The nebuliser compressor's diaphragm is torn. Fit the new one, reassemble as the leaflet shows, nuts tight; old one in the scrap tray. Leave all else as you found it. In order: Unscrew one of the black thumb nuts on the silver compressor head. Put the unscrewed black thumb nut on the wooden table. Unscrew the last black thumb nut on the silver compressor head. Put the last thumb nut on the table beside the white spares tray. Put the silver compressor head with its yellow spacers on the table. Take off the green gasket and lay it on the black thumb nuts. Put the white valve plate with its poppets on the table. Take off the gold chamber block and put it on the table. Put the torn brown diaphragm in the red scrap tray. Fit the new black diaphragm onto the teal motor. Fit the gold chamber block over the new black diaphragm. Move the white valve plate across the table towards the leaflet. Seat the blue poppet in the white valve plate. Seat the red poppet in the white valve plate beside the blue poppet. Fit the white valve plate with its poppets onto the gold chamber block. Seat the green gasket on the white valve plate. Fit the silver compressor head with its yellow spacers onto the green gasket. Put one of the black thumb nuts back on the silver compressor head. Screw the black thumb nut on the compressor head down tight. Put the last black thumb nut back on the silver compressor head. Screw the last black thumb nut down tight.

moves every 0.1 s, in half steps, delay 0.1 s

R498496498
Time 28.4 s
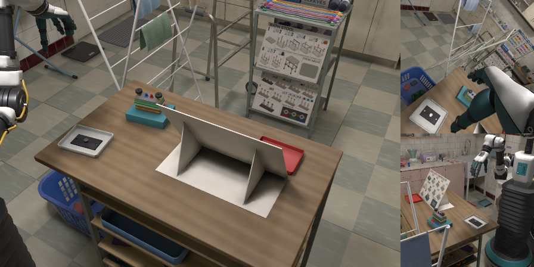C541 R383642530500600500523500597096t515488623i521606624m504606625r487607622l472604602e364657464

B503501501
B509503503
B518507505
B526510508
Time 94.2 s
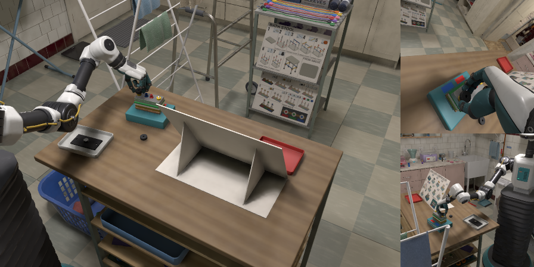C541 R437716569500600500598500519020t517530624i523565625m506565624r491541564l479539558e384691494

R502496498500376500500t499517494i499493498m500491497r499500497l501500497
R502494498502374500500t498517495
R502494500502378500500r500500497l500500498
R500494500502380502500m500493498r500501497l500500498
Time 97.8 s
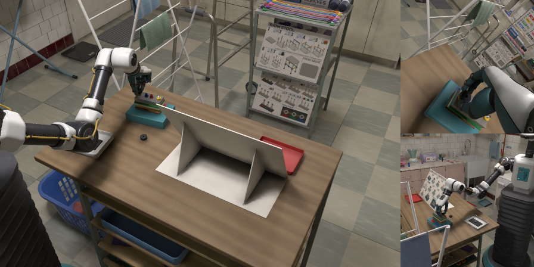C541 R437716568501600499516501599019t517530624i524564624m506565624r490540559l479539553e401699479

R500494502502392502500r500501499l500501499
R500492502502404502500t499512497i499496499m500496499
R498492502502444502500t499504499i500499500m500499500r500501500l501500500
R498492502502482502500t499499500i500501500m500501500r500499501l500499501
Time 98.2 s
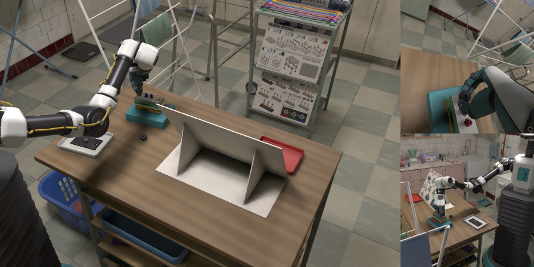C541 R437715568500600499449501586020t518530624i524564625m506565624r490540558l479540552e410687484

R498492500502500500500t499497500i500503500m500504500
Ri500503500
Rm500502500
hold
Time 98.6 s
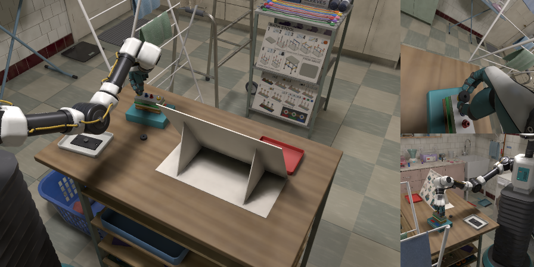C541 R437715569500600499447501585027t518526624i524567625m506568624r490539559l478539553e411685485

hold
hold
Rt499501499
R496494496
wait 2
R498496496500506500500
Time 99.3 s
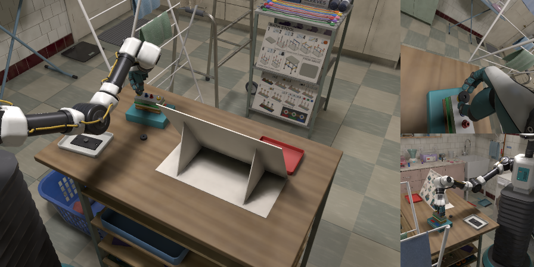C541 R437715568500600500447500585027t517526623i524567625m506568624r490539559l478539553e411685484

R498494498500540500500t501501500
R498492498500578500500
R496494498500602500500t501500500
R496496498500614498500
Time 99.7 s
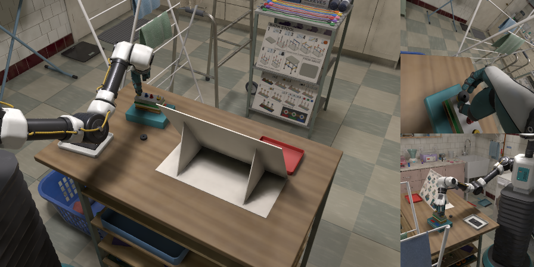C541 R437714568500600499481501598026t518527623i524567625m506568624r490539559l478539553e410691480

R496496498500618498500t499498500i500501500m500501500r500500502l501500502
R496496500500622498500t498498501m500501501l501500503
R498498500500622498500t498498501i500502501m500502501r500501504
R496500500498624498500t498498501r500501504
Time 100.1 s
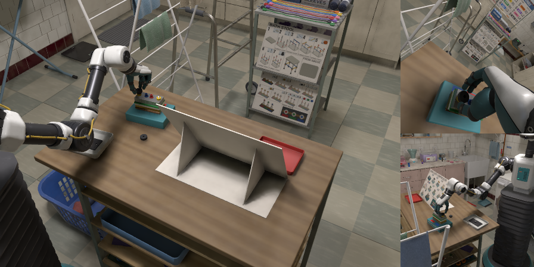C541 R437714568499600500560501580029t516525624i524568625m506569625r490539561l479539555e396700481

R496500498498622498500l500500502
R496498498498612496500i500501500r500500502
R498498498498598496500t500506500i500494500m500496500r500500502l500500503
R498498498498560498500t500506500
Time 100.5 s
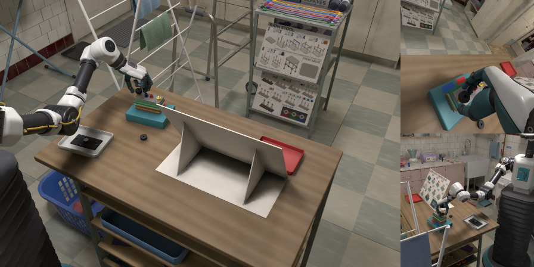C541 R437715568500600500599500511032t515523625i524570626m506570625r490540564l479539557e385693492

Ri500495500m500496500
R498496496500500500500t500503499i500499499m499500500
R498496496500488500500t501507498i499497499m500499499r500500498l500500499
R498496498500456500500t501509498m500498499r500500497l501500497
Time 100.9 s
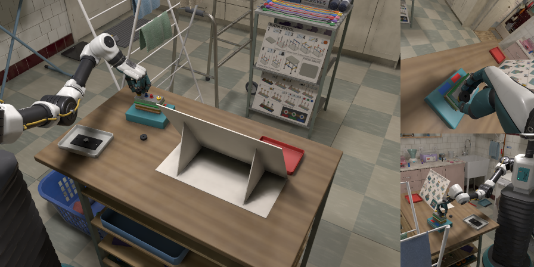C541 R437715568500600500600500495023t515528624i524565625m506566625r490540566l479539559e383687497

R498496498500422500500i499495499m500497499
R500496496500396500500t500509497i499494498m500496499r500500497l501501497
R500496496500382500500t499510497r500500497
R500496498502376500500t499511497i499494498m500496499l500500498
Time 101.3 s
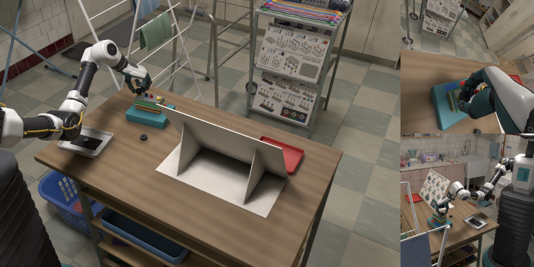C541 R437715568500600499587501549020t517529624i523564625m506565624r490540562l479540556e386696489

R498494498502376500500r500500497l500500498
R498494498502378500500t498511497l500500498
R498494498500380502500r500501497l500501498
R500494498500384502500
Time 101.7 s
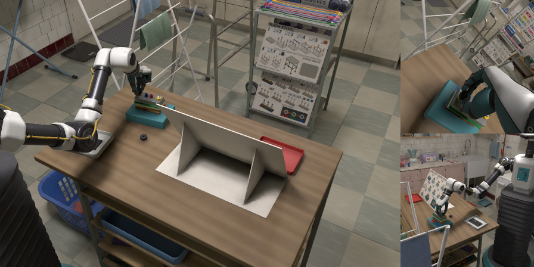C541 R437715568501600499520501598020t516530624i523564625m506565624r491540559l479540553e400700480

R500494498502390502500
R498494498502400502500t499509498i500496499m500497499l500501499
R498492500502436502500t499503500i500498500m500499500l500500499
Rt500499500i500501500m500501500l500500501
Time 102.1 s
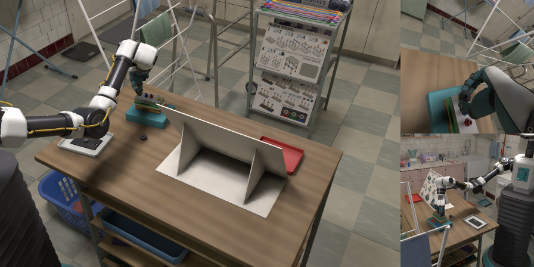C541 R437715568501600499450501587020t516529624i524564625m506565624r491541557l479541552e410688483

R498492498500498502500t500498500i500503500m500503500r500500501l500499501
R498494498500508502500t500497500i500504500m500504500
R498492498500540500500
R498494498500576498500
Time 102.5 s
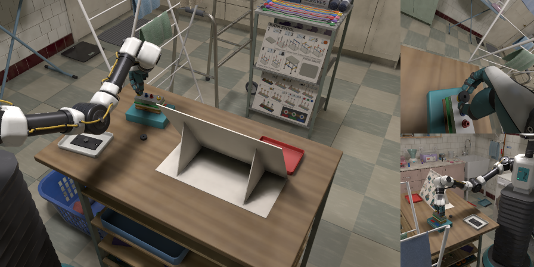C541 R437715568500600499450500587027t516526624i524567625m506568625r491541558l478540553e411685484

R496494496500600498500t499498500i500502500m500501500r500500502l500500502
R494494498500612500500r500498503l501498503
R496496500502620500500m500501501r499499506l501499505
R496498500500620498500i500501500
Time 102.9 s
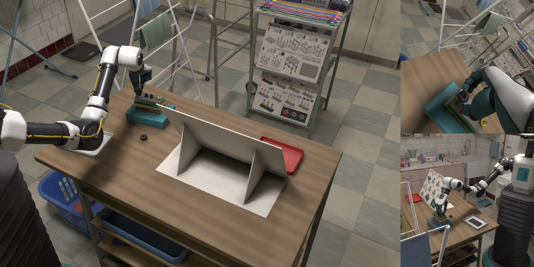C541 R437714568499600499519501598030t516524624i524569625m506569625r491540561l479539555e405697479

R496498498500622498500l500500503
R496498498498626498500r500500502
R498498498498622498500r500500502l500500501
R496498500498612496500
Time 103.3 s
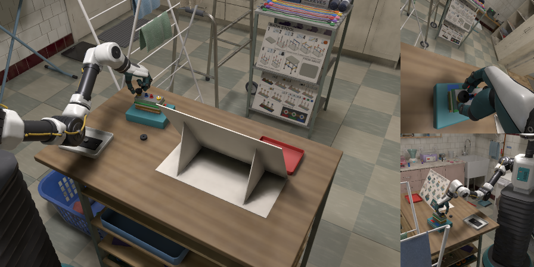C541 R437714568499600500587501549031t515524624i524570625m506570626r490540565l479539559e389699486

R498500498498600496500t500505500i500496500m500495500r500501501
R496498498498564498500
Rt500505500i500495500m500495500
R498496496500502500500t500502499i499500500m500499499
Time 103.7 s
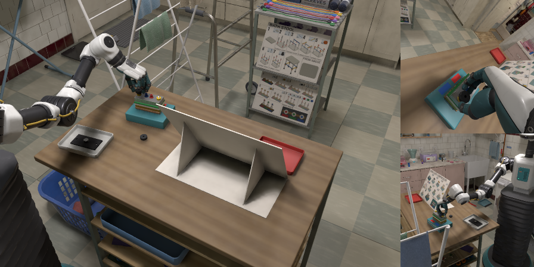C541 R437715568500600500600500494024t515527625i524567625m506566626r490540566l479539559e383687497

R498496496500492500500t500506498i500499499m500498498r500500498l500501499
R498498498500460500500r500500497l501500497
R498496498500424500500t500504499i500499500r500500497l501500497
R500496498500398500500t500504499i500499500m500498500r500500497l501500497
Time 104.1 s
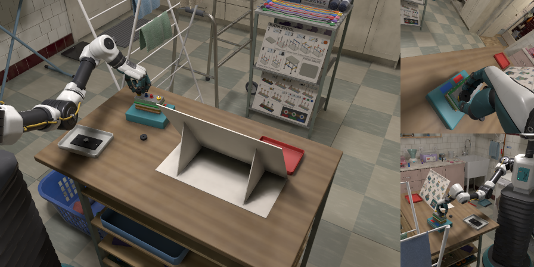C541 R437715568500600500599500511021t516529624i524566624m506565624r490540564l479539557e383689495

R500496498500382500500t500505499i500498500m500497500r500500497
R498496498500376500500t499507499r500500497l500500498
R498496498500374500500t499508498i499497499m500497499r500500497l500500498
R498496500502380502500t499510497m500496498l500501498
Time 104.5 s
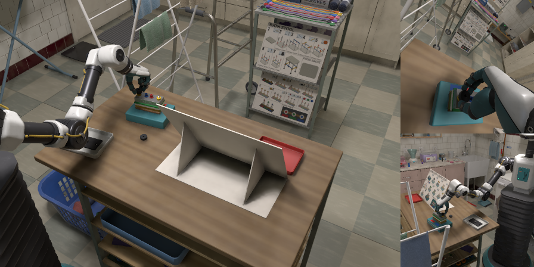C541 R437715568500600499560501580021t516529624i524565625m506564625r490540560l479539554e392700484

R498496500502382502500t499511497i499496499m500495498r500501497l500501498
R498494498502386502500
R498494498500392502500t498510497m500496499l500501499
R498494500500398502500t498509498i500497499r500501499
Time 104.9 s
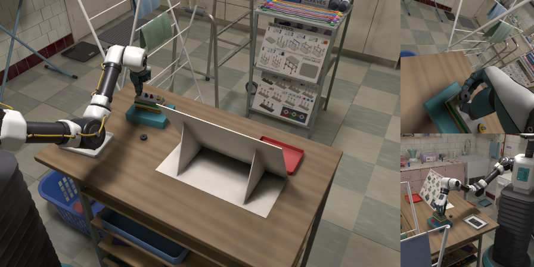C541 R437715568501600499482501598020t517530624i523565625m506564624r490541557l479540552e407695479

R496492500502430504500t499503499i500499499m500498499
R496492498t500499500i500501500m500501500r500500501l500499501
R496494498500498502500t500498500i500503500m500503500r500499501
R496494498500508500500t500497500i500504501m500504500
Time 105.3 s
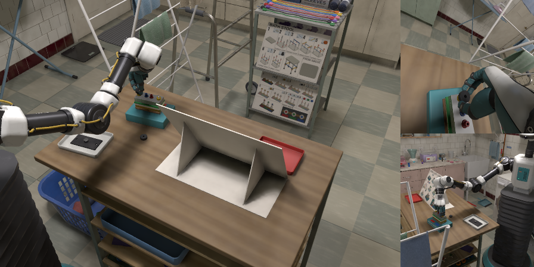C541 R437715568500600500446500584022t517528624i523565624m506565625r490541558l478540552e411685484

R496492498500536500500i500502500
R498492496500572500500
R498494496500598500500t500499500m500501500r500500501l501500501
R496496498500610500500t499499500i500501500m500502500r500500504
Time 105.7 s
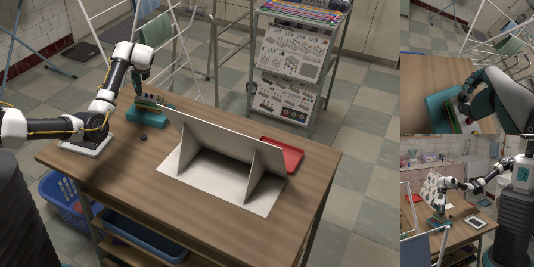C541 R437714568500600500477500597028t516525624i523568625m506568625r490541558l478540553e410691481

R496496500500618500500i500502501r500499504l500500502
R496498500500622498500t499499500m500502501l500499505
R498498500498622498500t499499500r500500502
R496498498498624498500r500500502l500500504
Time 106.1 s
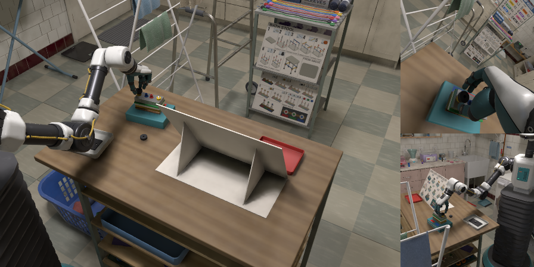C541 R437714568499600500557500582031t516524624i523570625m506570625r490540562l478539557e397700481

R498498498498622498500r500500502
R496500498498614498500r500500502
R498500498498604498500t500503500i500496500m500496500r500500502
R496498498498566496500t500504500i500495500m500495500
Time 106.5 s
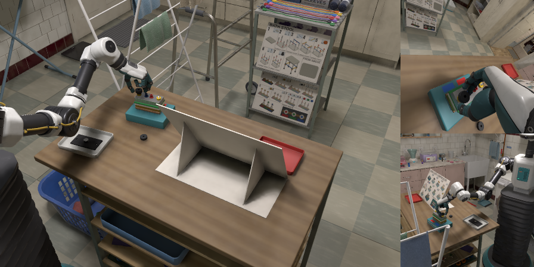C541 R437715568499600501599501514031t515524624i523570625m506570625r490540565l478539559e385694492

R498496498498526498500t500504500i500495500m500495500
R498496496498502500500t500501500i500499500m500499500
Rt500504499i500497499m500498499
R498496496500498500500t501509498i500495499m500496498r500501498l501500498
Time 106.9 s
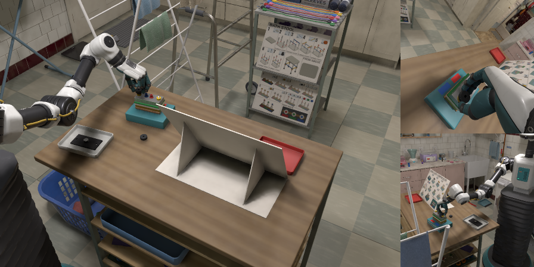C541 R437715568500600500600500495024t515527624i524565626m506566625r490540566l478539559e383687497

Rt501510497m500495498r500500497
R498496498i499495499l501500497
R498496498500484500500t500508498r500500497
R498496498500448500500t500507499r500500497l500500498
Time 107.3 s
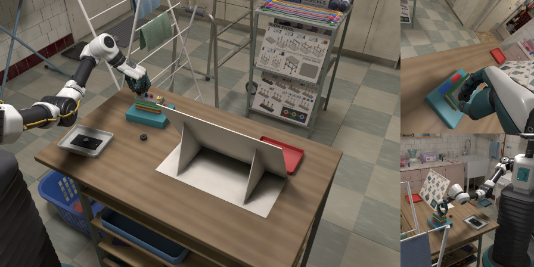C541 R437715568500600500600500496020t515529623i524564625m506564624r491540563l479540557e383687497

R498496498500414500500r500500497l500500498
R498496498500392500500r500500497l500500498
R498496498500380500500t500509498l500501498
R498496498502376500500t500510497i499494498m500496499r499501497l500501498
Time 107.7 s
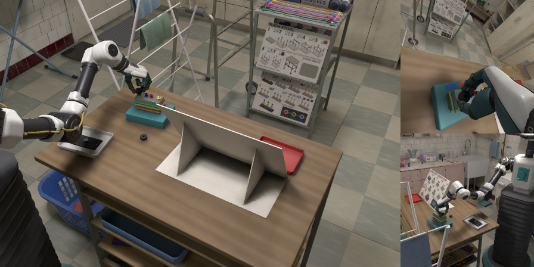C541 R437715568500600499584500555020t516529624i523564625m506563624r491540559l479540554e387697488

R498496498502376502500t500511497l500501498
R498496498500380502500l500501498
R496496498500384502500r500501499
R496496498500388502500r500502499l500501499
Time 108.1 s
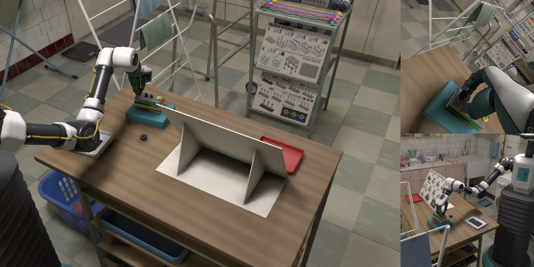C541 R437715568501600499513501599020t516529624i523564625m506563625r490541557l478541552e402699479

R498496498500394502500
R496494498500410504500t500507498i500496499m500497499
R496494498502448504500t500502500i500499500m500499500r500499500
R496494498502484502500t500499500i500502500m500502500l500499500
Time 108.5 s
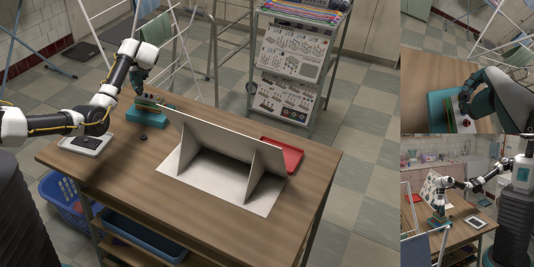C541 R437715568500600499448501585020t515528624i524564625m506563625r490542556l478542551e411686484

R498494496500502500500t500497500i500504500m500504500
R498494496500516500500t500497500i500505500m500505500
R498494498500550498500
R498494498500584498500m500503500r500500503l500500503
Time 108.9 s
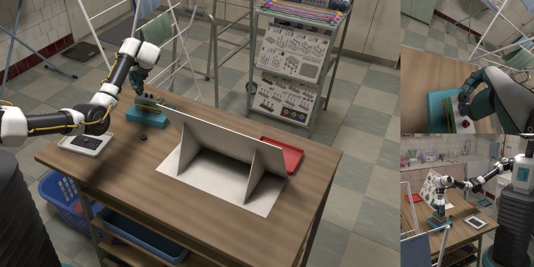C541 R437714568500600500453500588028t515525624i524568625m506568625r490541556l478541551e411686484

R496494498500606500500t500499500i500501500r500499504l501499503
R496494498500616500500i500501500r500499507l500500504
R498496498500620498500l501499504
R498496500500620498500t500499500m500501501r500499503l500500503
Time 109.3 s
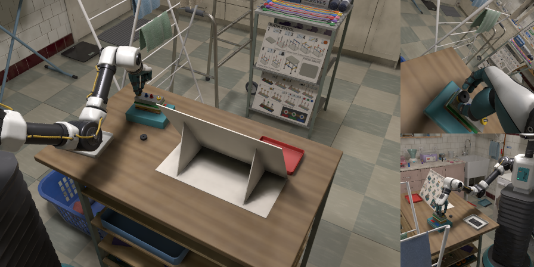C541 R437714568499600500525501597031t515524624i524570625m506570625r490540562l478541555e404698479

R498498500500622498500r500500502
R496498500498626498500r500500502l500500502
R496500498498620496500
R496498498498612496500r500501501l501499502
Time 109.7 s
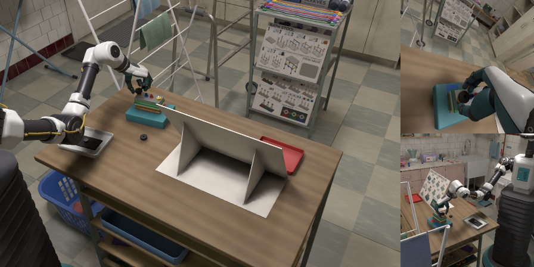C541 R437714568499600500590501544032t515524624i524570625m506571626r490540565l478540558e389698487

R498498496498592498500t500505500i500495500m500494500
R498496496498552498500
Ri500495500m500495500
R498496498500498500500i500499500m500498499
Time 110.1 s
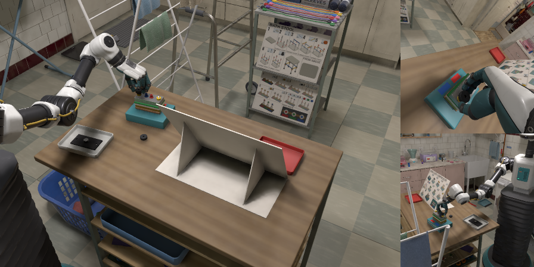C541 R437715568500600500600500493024t515527624i524566625m506566626r490540566l479539560e383687497

R498496498500482500500t500506498i500498499m500497498r500500499l500500499
R498496498500448500500t501511497i499495498m500495497r500500497l500500497
R498496498500416500500t501511497m500495498
R498496498500392500500i499495499r500500497l501500497
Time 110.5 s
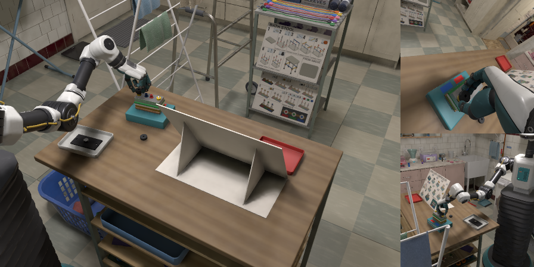C541 R437715568500600500599500517020t516529624i523564625m506564624r490540564l479539558e384690494

R500496498500380500500t500510497r500500497l501501498
R498496498500378500500l501501498
R498496498502376502500t499511497r500500497l500500498
R498496498502378502500
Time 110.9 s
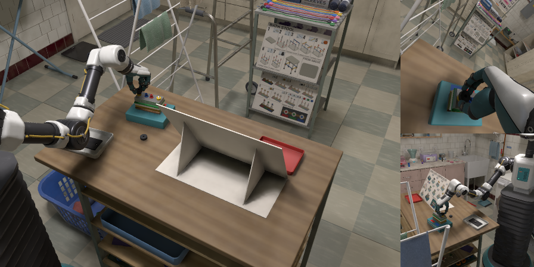C541 R437715568501600499554501584020t517529624i523564625m506564624r490540561l479540555e393700483

R498494498500384502500r500501497l500500498
R498494500500388502500
R498494500500394502500
R496494498502406502500t499507498i500496499m500497499l500500499
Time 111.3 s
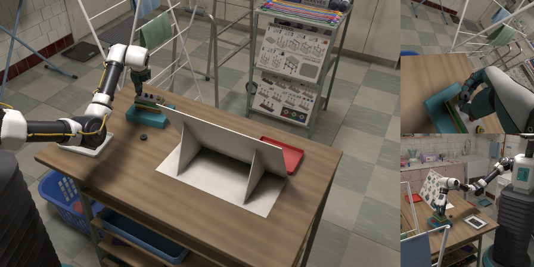C541 R437715568501600499476501597020t517529624i523564625m506564624r491541558l479540553e408694480

R496494498502444504500t500502500i500499500m500499500l500500501
R496492498500482502500t500499500i500502500m500501500r500500501l500500501
Rt500497500i500504500m500504500
R496494496500514500500i500504500m500504500
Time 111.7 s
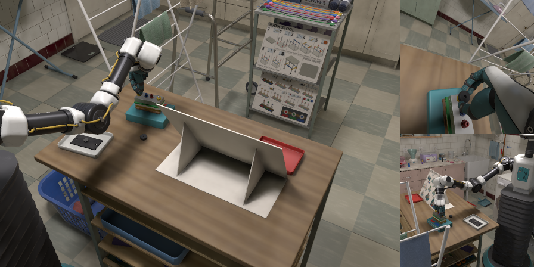C541 R437715568501600500446500584023t517527624i524565625m506564625r491541558l479540553e411685485

R498494498500548500500
R500494498500582500500
R498494498500604500500t499499500i500501500m500502500r500500502l500500502
R496496498500614500500t499498500i500501500l500500503
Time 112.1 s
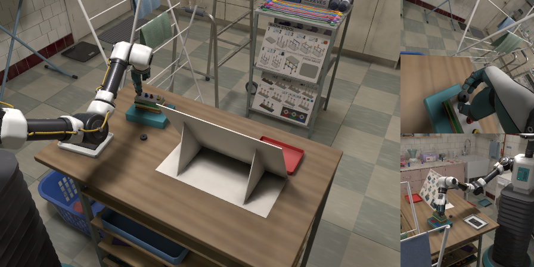C541 R437714568500600500483501598028t516526624i524569625m506568625r491541559l479540553e409692480

R496496498500620500500i500501500l500500503
R496496498500620498500m500501500r499500502l500500503
R496498500498622498500
R496500500498626498500r500500502
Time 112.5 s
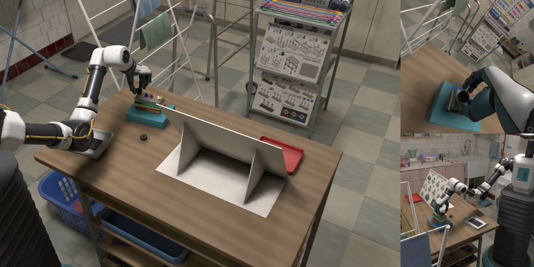C541 R437714568499600500561500579031t516524624i524570625m506570625r490541561l478540557e396700481

R498500498498620496500r500500502l500500501
R498498498498610496500r500500502
R498498498498594498500t499504500i500496500m500496500r500499503l501499502
R496498498498556498500l501499501
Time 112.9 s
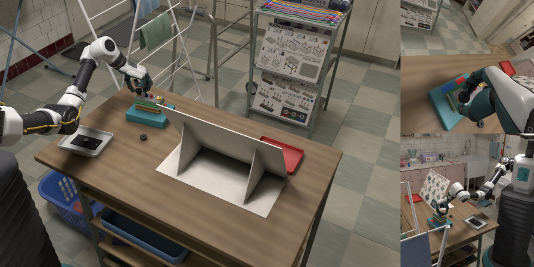C541 R437715568500600500600500509031t516524624i524570625m506570625r490541564l478540559e384692493

Ri500496500
R498496496500498500500t500503500i500497500m500497500
R498496496500486500500t500501500i500499500m500499500
R498496496500452500500t501506499i500497499m500498499r500501498l500500498
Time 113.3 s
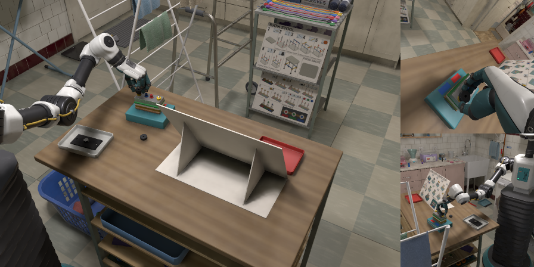C541 R437715568500600500600500495023t515528624i524565625m506565625r490540566l479539560e383687497

R498496498500418500500t501511497i499495498m500496498r500500497l501500497
R500496498500394500500r500500497
R500496498500382500500t500511497i499495499m500495499r500500497l501501497
R498494498500376500500r500500497
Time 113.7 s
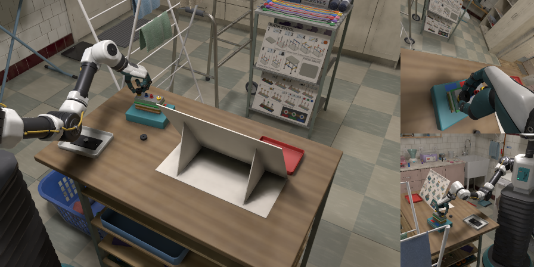C541 R437715568500600499586501551020t516529624i523564625m506564624r490540563l479539557e386697489

R498494498502378502500r500500497l500500498
R498496498502380502500r500500497l500500498
R498496498500382502500t499510498l500500498
R498494498500386502500
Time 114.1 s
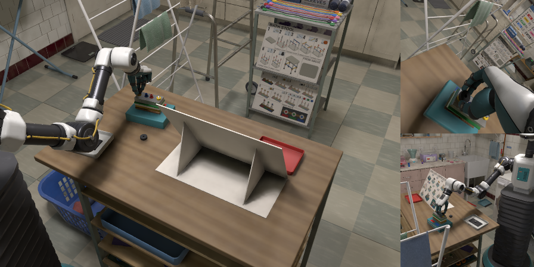C541 R437715568501600499518501598020t516530624i523564625m506564625r490540559l479540554e401699479

R498494498500392502500r500501498l500501498
R498494498502404504500t499508498i500496499m500497499r500501499
R496494498502442504500t500503500i500499500m500499500l500500501
R496492498500480502500t500499500i500501500m500501500r500499501l500499501
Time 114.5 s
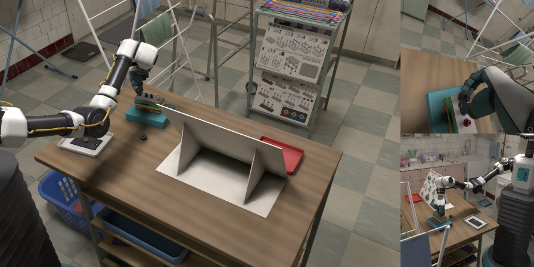C541 R437715568500600500449501586020t516529624i524564625m506564625r490541557l478541552e410687483

R496494498500500500500t500497500i500504500m500503500
Rt500496500i500504500m500504500
R498496498500502500500t500498499
Rm500502500r500500501l501500501
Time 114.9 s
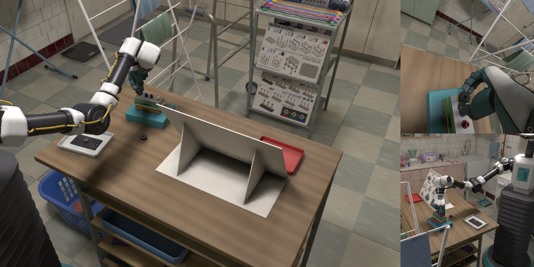C541 R437714568500600500447500585028t516525625i524568625m506567625r491540558l478540553e411685484

Rt500499500i500501500m500502500r500500503l501500504
R498494498500522500500i500501500r500499503
R498492496500560500500t499499500i500501500r500500502l500499503
R496494496500592500500t499499500i500501500r500500502l500499502
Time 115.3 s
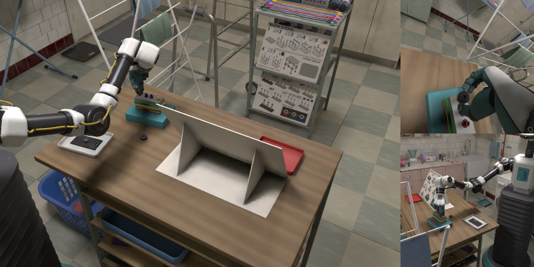C541 R437714569500600499457501590031t516524624i524569625m506570625r491539561l479540556e411686484

R496494496500608498500r500500502l500500502
R496496498500616498500l500500502
R496496500500620498500r500500502
R496498500500622498500l500500501
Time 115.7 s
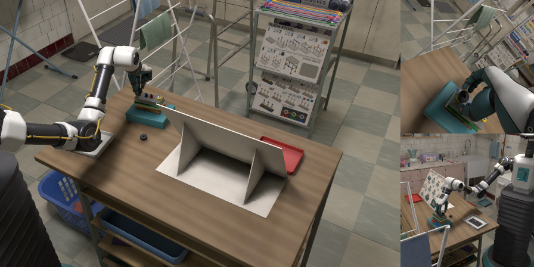C541 R437714568500600500531501595032t515523624i524570625m506570625r491539563l479539559e403698479

R498498500500624498500
R498498500498622498500r499501501
R496500498498616498500
R496500498498608498500r500501501
